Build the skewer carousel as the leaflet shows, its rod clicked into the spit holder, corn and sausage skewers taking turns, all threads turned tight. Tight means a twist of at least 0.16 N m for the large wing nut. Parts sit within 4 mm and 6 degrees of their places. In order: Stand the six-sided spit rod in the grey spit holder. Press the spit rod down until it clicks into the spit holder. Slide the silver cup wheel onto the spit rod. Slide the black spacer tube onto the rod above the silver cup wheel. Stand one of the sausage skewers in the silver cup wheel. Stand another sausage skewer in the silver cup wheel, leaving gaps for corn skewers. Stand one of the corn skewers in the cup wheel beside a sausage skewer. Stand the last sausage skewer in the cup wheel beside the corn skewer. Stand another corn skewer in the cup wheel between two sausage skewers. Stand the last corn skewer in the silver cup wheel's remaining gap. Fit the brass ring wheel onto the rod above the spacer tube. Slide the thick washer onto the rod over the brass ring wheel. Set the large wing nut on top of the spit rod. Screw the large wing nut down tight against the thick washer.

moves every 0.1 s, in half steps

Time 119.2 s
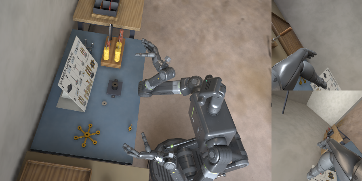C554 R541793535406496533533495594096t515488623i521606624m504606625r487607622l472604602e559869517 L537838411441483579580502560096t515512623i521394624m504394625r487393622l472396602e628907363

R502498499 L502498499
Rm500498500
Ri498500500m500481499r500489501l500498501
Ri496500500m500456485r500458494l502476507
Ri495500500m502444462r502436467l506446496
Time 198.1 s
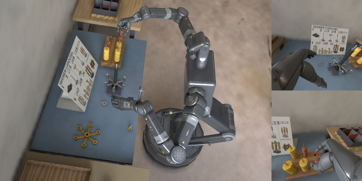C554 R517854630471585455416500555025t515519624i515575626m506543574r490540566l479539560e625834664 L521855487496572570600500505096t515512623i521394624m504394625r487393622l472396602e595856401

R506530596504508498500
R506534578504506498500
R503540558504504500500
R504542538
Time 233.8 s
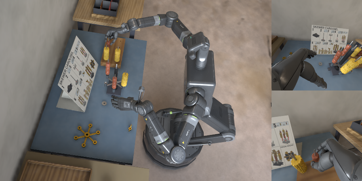C554 R494871619462576448420501560018t516523625i516569626m506544574r490540566l479539559e607840658 L521855487496572570600500505096t515512623i521394624m504394625r487393622l472396602e595856401

Rt500504500i500494500
Rt499505500i500493500
Rt500503499i500496499
Rt500507498i501492497m500500498r500500498l500501499
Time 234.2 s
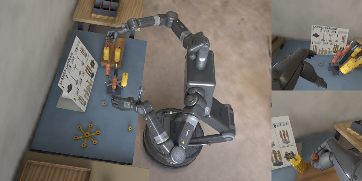C554 R494871619462576448420500560014t515525625i515565626m506544574r490540566l479539559e607840658 L521855487496572570600500505096t515512623i521394624m504394625r487393622l472396602e595856401

Rt501511497i502488496m500500497r500500497l501500497
Rt501512497i502487496
Rm500500497r500500497l501501497
R504490500m500500497r500500497l501501497
R504482500m500500497
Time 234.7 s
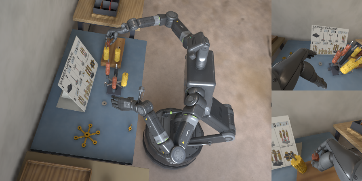C554 R494871619462576448420501560013t516526624i516565626m506544570r490540562l479540555e607840658 L521855487496572570600500505096t515512623i521394624m504394625r487393622l472396602e595856401

R502472500m500500497r500500497l500500498
R502460500e500482500
R502440500m500500497r500501497l500500498
R502414500
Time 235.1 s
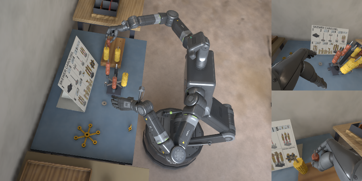C554 R494864620462576448420500560013t515526624i516564626m506544567r490540559l479540553e606837658 L522854487496572570600500505096t515512623i521394624m504394625r487393622l472396602e595856401

R502398498m500500497r500501498l500501498
R504396496
R509400484500498500500m500501498r499501498
R515410473502496500500e490464492
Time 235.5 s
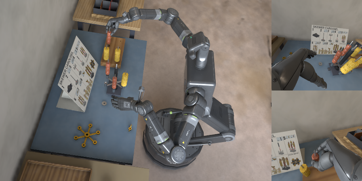C554 R494847619462576448420501560013t515526624i516564626m506544564r490541557l479541551e604831657 L521855487496572570600500505096t515512623i521394624m504394625r487393622l472396602e595856401

R522422457500494500500
R527432445500492500500
R535446428500490500500
R540456416500488500500
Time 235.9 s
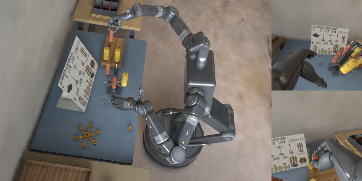C554 R499831608465577446417500555013t515526624i516564626m506545563r490542556l478541551e602825655 L521855487496572570600500505096t515512623i521394624m504394625r487393622l472396602e595856401

R546470406500486500500
R548478402500486500500
R550490402500484500500e488486491
R548500404500484500500e485486489
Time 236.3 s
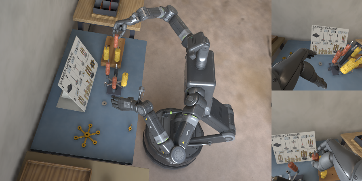C554 R508827589470577444412500547013t515526624i516564626m506545563r490542556l478541551e599823653 L521855487496572570600500505096t515512623i521394624m504394625r487393622l472396602e595856401

R548516406500486500500
R546528406498486500500
R544540408498486500500
R544546410500484500500
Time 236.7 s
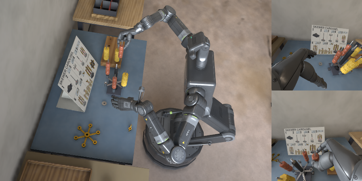C554 R516831573474576441408500540013t515526624i516564626m506545563r490542556l478541551e595823651 L521855486496572570600500505096t515512623i521394624m504394625r487393622l472396602e595856401

R540546418500486500500
R537540426500488500500e473506481
R531532440500490500500e475502479
R526524453500492500500e479502483
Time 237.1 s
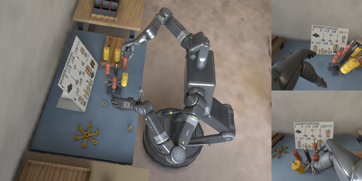C554 R524841555480577439405500531013t515526624i516564626m506545563r490542556l478541551e590824647 L521855486496572570600500505096t515512623i521394624m504394625r487393622l472396602e595856401

R519516469
R511510481
R506504492500498500500t502511498m500500499r500501499l500501500
hold
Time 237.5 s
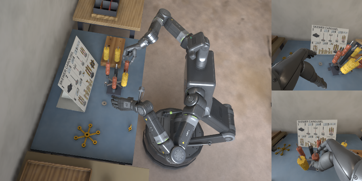C554 R526844550481577438404500529014t515526624i516564626m506545563r490542556l478541551e587825645 L521855486496572570600500505096t515512623i521394624m504394625r487393622l472396602e595856401

hold
hold
hold
hold
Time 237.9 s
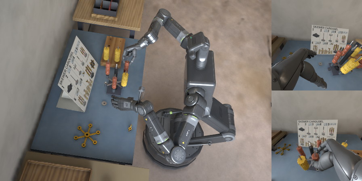C554 R526844550482577438404500528014t516526624i516564626m506545562r490543556l478542551e587825645 L521855486496572570600500505096t515512623i521394624m504394625r487393622l472396602e595856401

R502498504
hold
hold
hold
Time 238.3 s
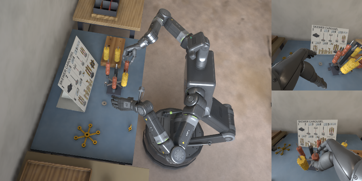C554 R526844551482577438404500528014t516526624i516564626m506545562r490543556l478542551e587825645 L521855486496572570600500505096t515512623i521394624m504394625r487393622l472396602e595856401

R502504502
R500512502
R500522502
R500530502
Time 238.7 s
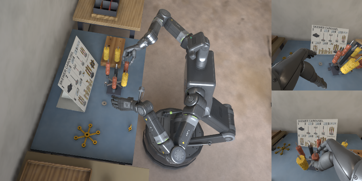C554 R526846551482577438404500528014t516526624i516564626m506545562r490543556l478542551e587827645 L521855486496572570600500505096t515512623i521394624m504394625r487393622l472396602e595856401

R502534502
R502534502
R502528500
R502520500
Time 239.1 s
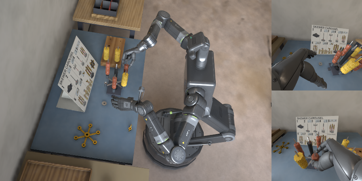C554 R526853551482577438404500528014t516526624i516564626m506545562r490543556l478542551e588831646 L521855486496572570600500505096t515512623i521394624m504394625r487393622l472396602e595856401

R502510500
hold
hold
hold
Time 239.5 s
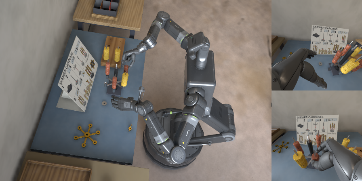C554 R526855551482577438404500528014t516526624i516564626m506545562r490543556l478542551e588832646 L521855486496572570600500505096t515512623i521394624m504394625r487393622l472396602e595856401

hold
R502498502t500506499i500494499
R502500502t501500500i500499500
R502498502t500499500i500501500
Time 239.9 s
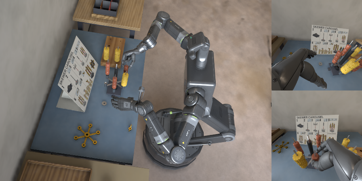C554 R526855551482577438404500528015t516525625i515565626m506545562r490543556l478542551e588832646 L521855486496572570600500505096t515512623i521394624m504394625r487393622l472396602e595856401

R502496502t500498500i500501500
R504494510t500498500i501502500
R507492524t500497500i500503500e521492517
R512488543t499494500i500508500m500499504r500500503l501498502
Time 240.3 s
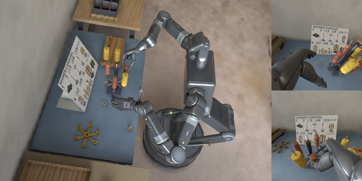C554 R526854553482577438404500528019t516522625i516568626m506545562r490543556l478542551e589831647 L521855486496572570600500505096t515512623i521394624m504394625r487393622l472396602e595856401

R515484561t499496500m500499506r500499503l500499503
R508486578500502500500t499498500m500500507r500498507l501498506
R498494586502504500500t500501500i500500499m500500506r500499504l500500504
R480504591504506498500t500496500i500505500m500500506l500499502
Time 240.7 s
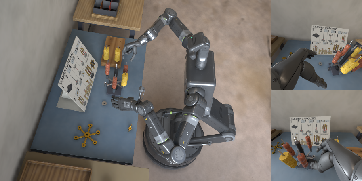C554 R527853568481577439405500530024t516520625i515573625m506544570r490541562l478540556e600831655 L522855486496572570600500505096t515512623i521394624m504394625r487393622l472396602e595856401

R468510596506506498500t500495500r500500502l500500502
R455518600508508498500i500505500e537504518
R451522602508510498500r500500502e529500513
R452526594508512498500r500500502l501500501
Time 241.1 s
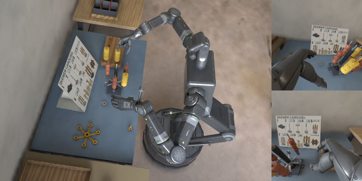C554 R518857588479580444407501535032t515515625i515579625m506544574r490541564l478540558e608832659 L521855487496572570600500505096t515512623i521394624m504394625r487393622l472396602e595856401

R460532580508512498500r500500502l501500501
R471540559508510498500
R480544541508510498500r500499501l500499501
R489542521506508498500
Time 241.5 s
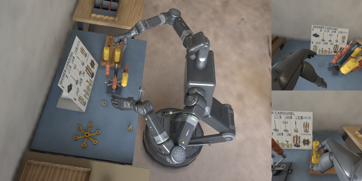C554 R512865599477583450409500542032t515514625i515579625m506544574r490540566l479539559e610834659 L521855487496572570600500505096t515512623i521394624m504394625r487393622l472396602e595856401

R496538508506508500500
R500528502504506500500
R504518500
R502506500
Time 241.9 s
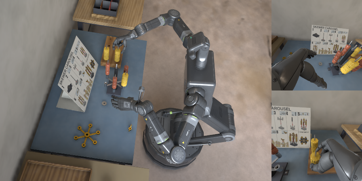C554 R512870600476584452411500545032t515514625i515579625m506544574r490540566l478539560e609836659 L521855487496572570600500505096t515512623i521394624m504394625r487393622l472396602e595856401

hold
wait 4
R502498498
hold
hold
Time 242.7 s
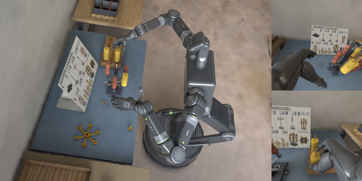C554 R512870600476585452411500545032t515514625i515579625m506544574r490540566l478539560e609836659 L521855487496572570600500505096t515512623i521394624m504394625r487393622l472396602e595856401

hold
R504498500t500503500i500497500
R506498502502500498500t500505500i500495500
hold
Rt500505500i500495500
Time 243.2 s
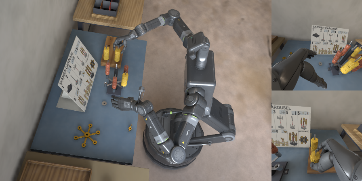C554 R512871600477585453411500545026t515519625i515575625m506544574r490540566l478539560e609836659 L521855487496572570600500505096t515512623i521394624m504394625r487393622l472396602e595856401

Rt500505500i500495500
Ri500495500
Rt500505500i500495500
Rt500503499i500497499
Rt500507498i500493498m500500499r500500499l501501499
Rt500511497i501489497m500500497r500500497l501500497
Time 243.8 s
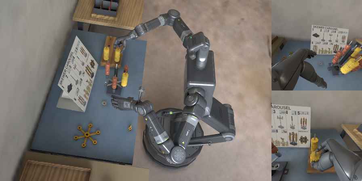C554 R512871600477585453411500545020t515522624i515570625m506544573r490540565l479539559e609836659 L521855487496572570600500505096t515512623i521394624m504394625r487393622l472396602e595856401

hold
R502496500t501511498i502489498m500500497r500500497l501500497
R502490500m500500497r500500497l501501497
R502482500m500500497
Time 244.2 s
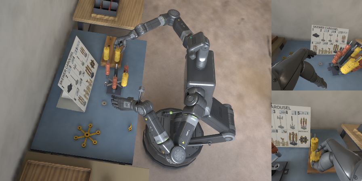C554 R512870600477585453411501545019t515523624i516570625m507544569r490540561l479540555e609836659 L521855487496572570600500505096t515512623i521394624m504394625r487393622l472396602e595856401

R502470500m500500497r500500497l500500498
R502456500m500500497r500501497l500500498
R502430500e496474498
R502406500m500500497r500501498l500501498e494462496
